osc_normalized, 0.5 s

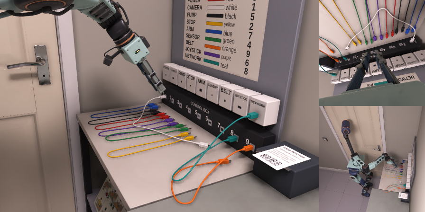R 637 49 170, 58 -1 -82, 3 100 0, 22. Base. Camera 249 -744 405, 42 84 -33, 90 -44 1

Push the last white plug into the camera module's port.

[-0.112, -0.703, -0.055, 0.004, -0.001, -0.032, 0.68, 0.000, 0.000, 0.000]
